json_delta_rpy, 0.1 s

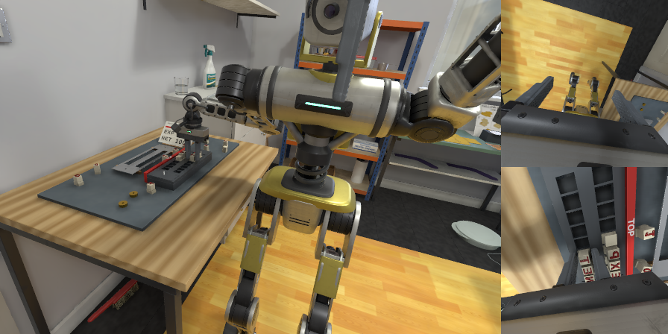R -131 -449 67, 0 0 -100, 0 -100 0, 27. L 458 83 464, 0 0 -100, 0 -100 0, 110. Base. Camera 698 18 491, -87 -24 -43, -31 95 9

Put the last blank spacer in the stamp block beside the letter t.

{"right": {"position": {"x": -0.5, "y": 0.2, "z": 4.8}, "grip": 0.29}}
